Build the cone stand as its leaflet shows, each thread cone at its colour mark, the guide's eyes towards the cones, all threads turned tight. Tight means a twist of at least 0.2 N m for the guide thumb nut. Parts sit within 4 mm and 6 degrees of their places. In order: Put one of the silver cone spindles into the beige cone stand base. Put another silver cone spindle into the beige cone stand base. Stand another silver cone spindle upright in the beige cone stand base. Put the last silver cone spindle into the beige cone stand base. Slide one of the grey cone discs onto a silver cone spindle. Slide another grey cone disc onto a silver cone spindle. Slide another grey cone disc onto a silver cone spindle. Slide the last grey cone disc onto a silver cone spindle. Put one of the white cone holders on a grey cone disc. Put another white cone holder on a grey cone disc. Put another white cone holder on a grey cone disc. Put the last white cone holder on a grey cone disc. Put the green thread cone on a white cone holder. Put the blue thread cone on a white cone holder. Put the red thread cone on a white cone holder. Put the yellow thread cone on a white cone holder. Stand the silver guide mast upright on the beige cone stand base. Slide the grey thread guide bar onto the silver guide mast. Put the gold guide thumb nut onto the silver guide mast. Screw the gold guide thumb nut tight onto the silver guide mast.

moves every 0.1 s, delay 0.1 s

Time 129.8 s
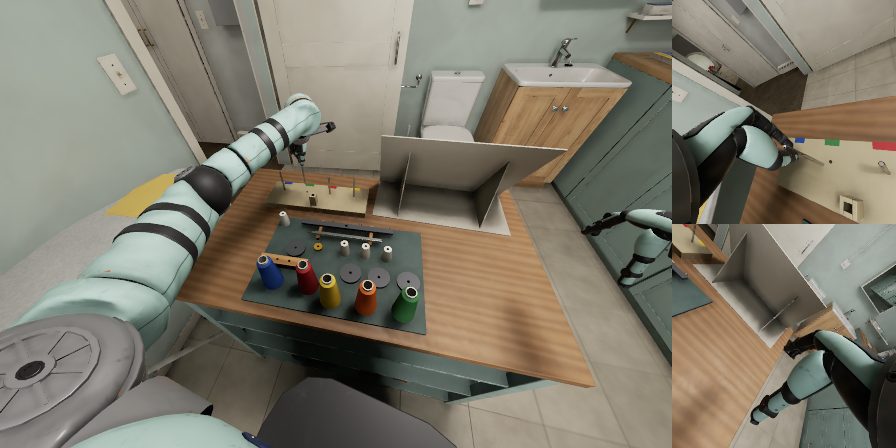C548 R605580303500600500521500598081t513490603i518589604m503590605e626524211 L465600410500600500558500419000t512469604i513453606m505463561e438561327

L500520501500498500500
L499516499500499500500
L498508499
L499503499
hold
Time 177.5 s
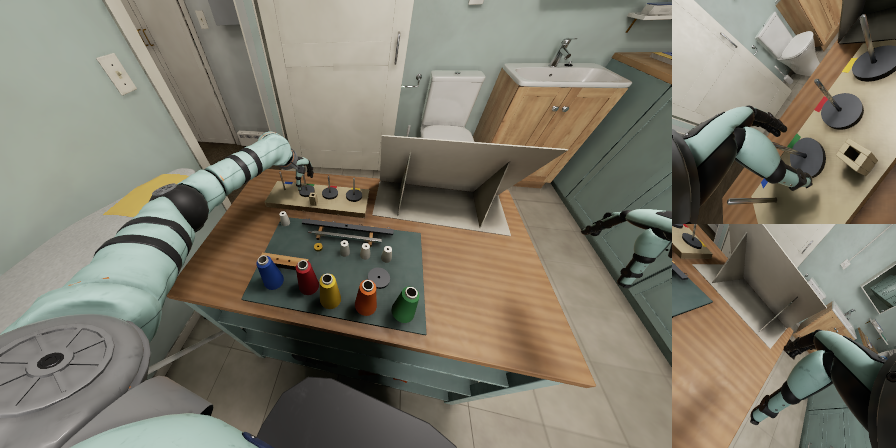C548 R605580303500600500521500598081t513490603i518589604m503590605e626524211 L465614410500600501461500408066t513500605i518422606m504420605e422564323

L510455482499506500500
L517471472500510500500
L524492462500513499500
L527506455499515499500
L528509454499516500500
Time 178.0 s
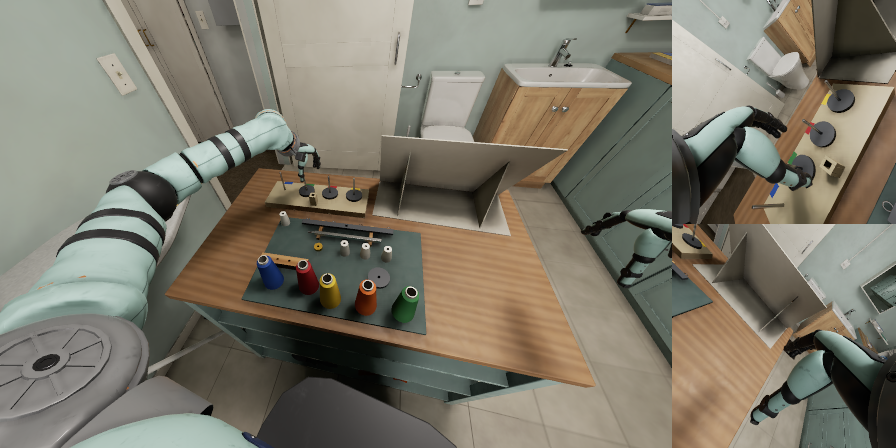C548 R605580303500600500521500598081t513490603i518589604m503590605e626524211 L476603394500600501443501418065t513500605i518422606m503421605e412559320

L528510454499516500500
L529510453499516500500
L529510453499516499500
L529510453499516499500
L529510453499516500500
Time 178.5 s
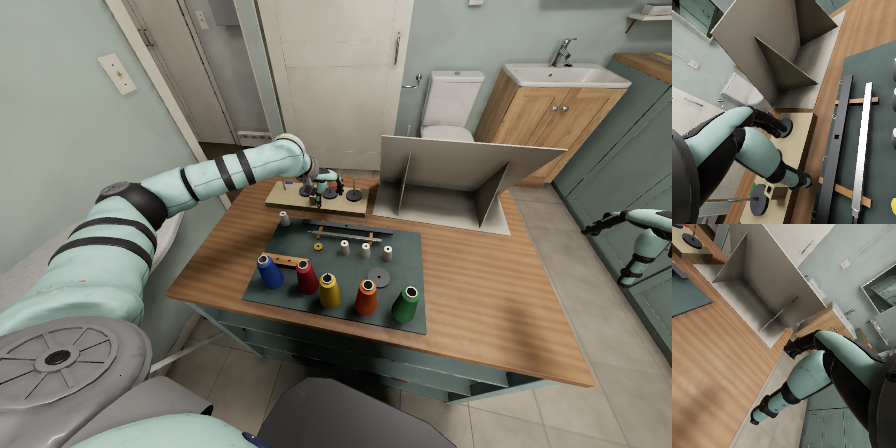C548 R605580303500600500521500598081t513490603i518589604m503590605e626524211 L492608369500600501422501438065t513500605i518422606m503421605e409562318

L529510453499516500500
L529510454499516499500
L529510454499516499500
L528509454499516500500
L528509454499516500500
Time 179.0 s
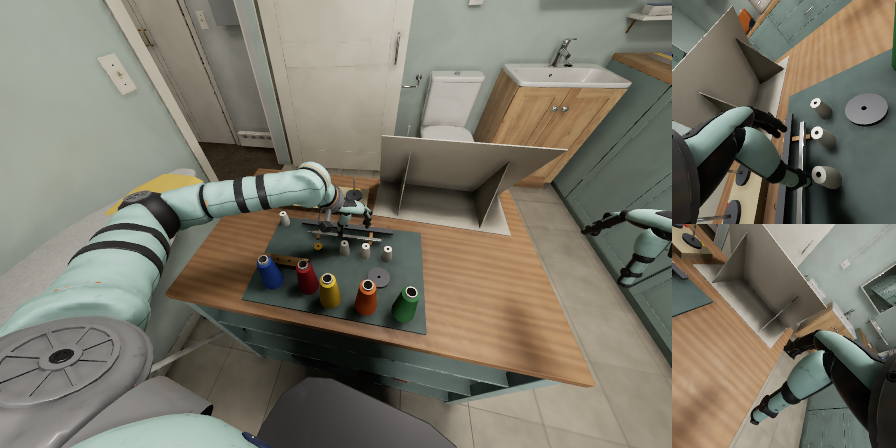C548 R605580303500600500521500598081t513490603i518589604m503590605e626524211 L508614344500600501407500464065t513500605i518422606m503421605e414568319

L527511455499515500500
L525513458500514500500
L520516467500512500500
L512521479499507499500
L505521489499503499500
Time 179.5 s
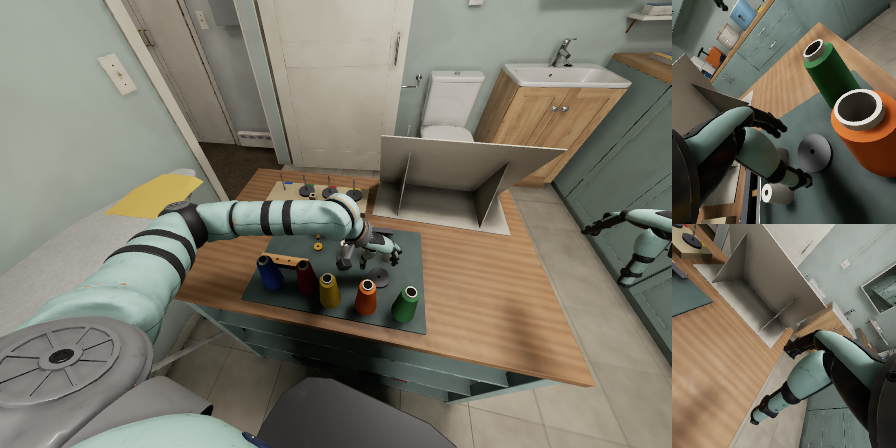C548 R605580303500600500521500598081t513490603i518589604m503590605e626524211 L520624324500600500401500487065t513500605i518422606m503421605e423577320

L501515496
L499508498
L499502499
hold
hold
hold
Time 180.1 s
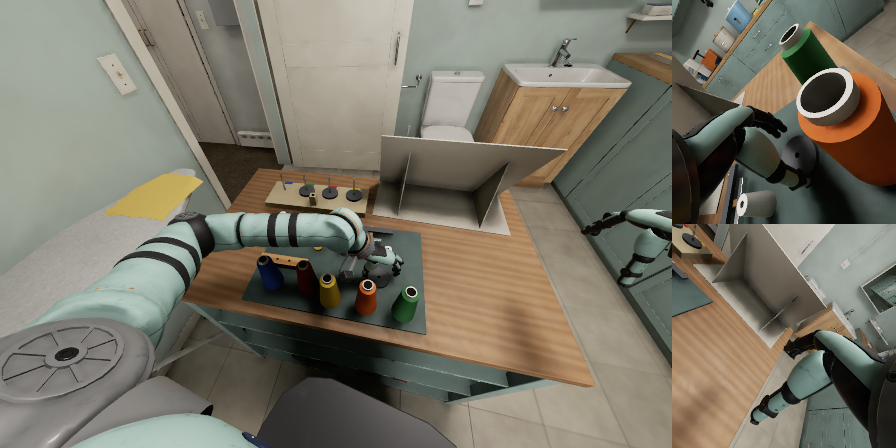C548 R605580303500600500521500598081t513490603i518589604m503590605e626524211 L521629323500600500401500488065t513500605i518422606m503421605e424580319

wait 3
L498499500
hold
L499499500
hold
hold
L499504499
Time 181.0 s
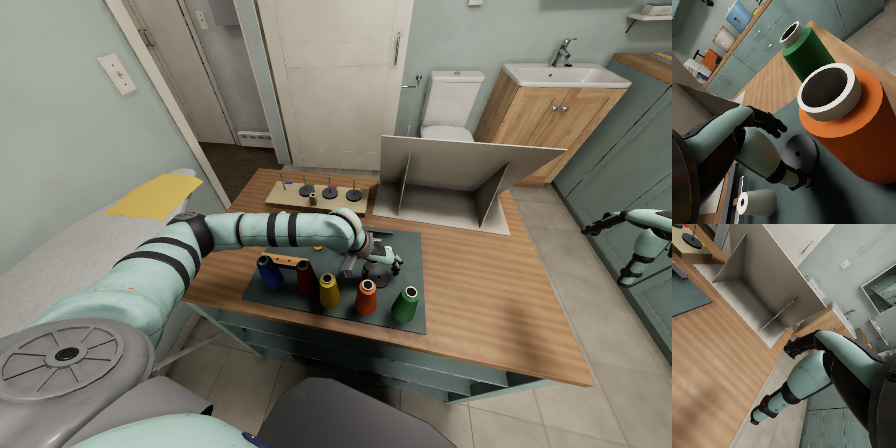C548 R605580303500600500521500598081t513490603i518589604m503590605e626524211 L520629324500600500401500488065t513500605i518422606m503421605e424580318

L499509499
L499509499
L499507499
L499503499
hold
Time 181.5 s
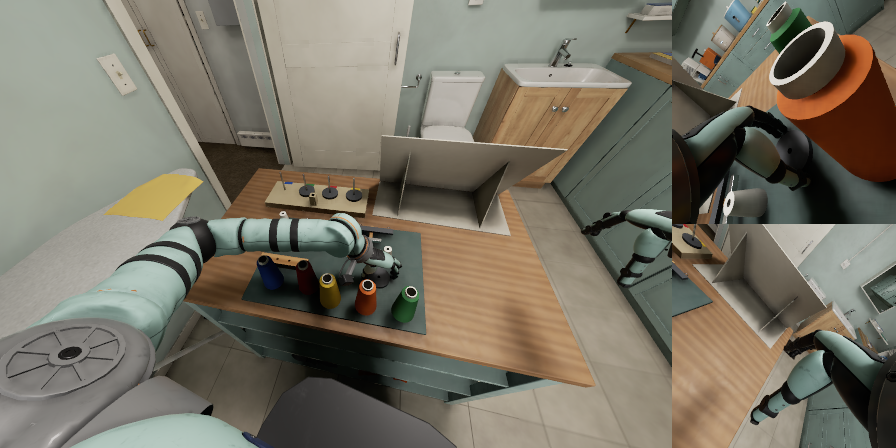C548 R605580303500600500521500598081t513490603i518589604m503590605e626524211 L520633324500600500401500488065t513500605i518422606m503421605e424583317

hold
Lt500496500i500504500m500505500
hold
Lt500496500m500505500
Lt500496500i500504500m500504500
Lt500496500
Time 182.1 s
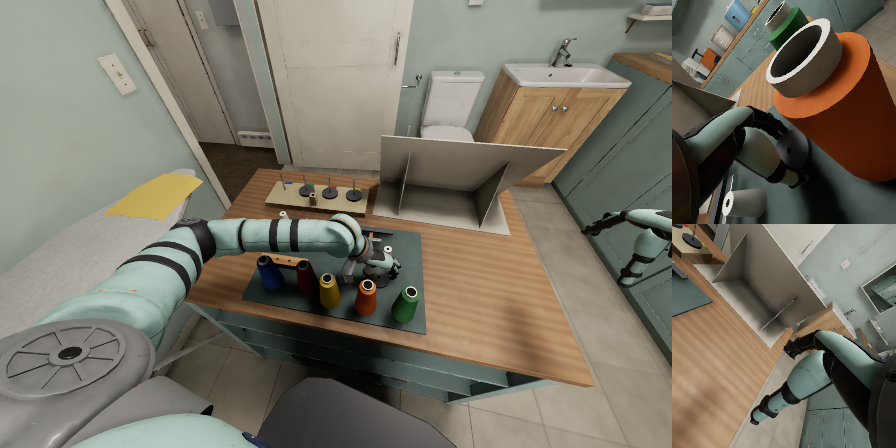C548 R605580303500600500521500598081t513490603i518589604m503590605e626524211 L520633324500600500401500488054t513494605i518427606m503428605e424583317

Lt500499500i500500499m500501500
Lt500494500i500502500m500503500
Lt500490500i500506500m500504500
Lt500489499i500507500m500505499
L499499500t500490499i500507500m500505499
hold
Lt500493500i500505500
Lt500495500i500503500m500503500
L499491500t500497500i500502500m500502500
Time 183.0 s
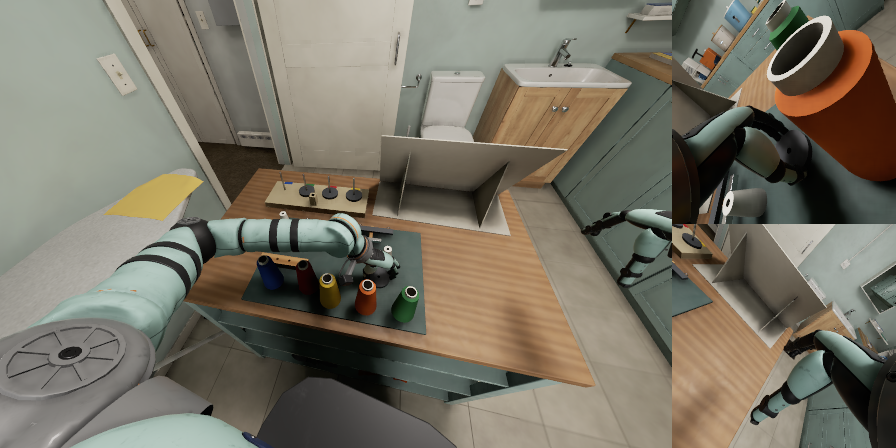C548 R605580303500600500521500598081t513490603i518589604m503590605e626524211 L520633324500600500401500488050t513492605i518429605m503430605e424583317

L498477501i500501500
L493466506500497500500
L486461515500493500500t501494500i500503500
L479465525500489500500t501493500m500503500
L472476532500485500500i500504500
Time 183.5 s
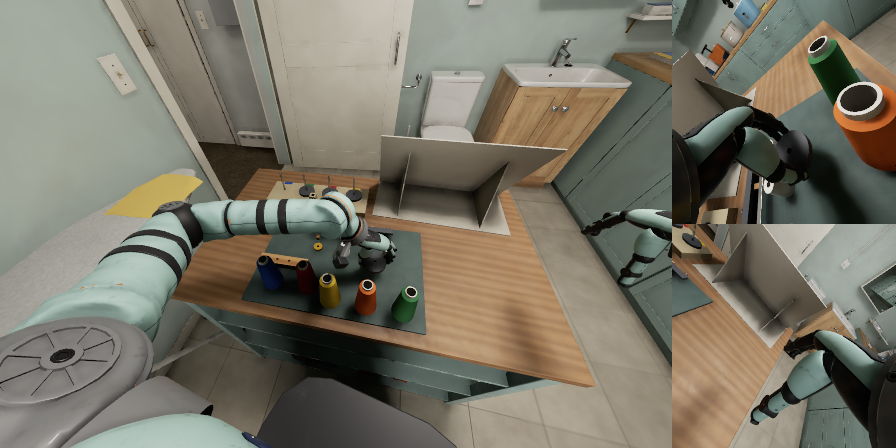C548 R605580303500600500521500598081t513490603i518589604m503590605e626524211 L514617331500600500403500478050t513492605i518429605m503430605e418572320

L468485536500483500500
L467489538500483500500t500494500
L468491538500483500500t500495500i500503500
L468491537500483501500
L468490537501483501500
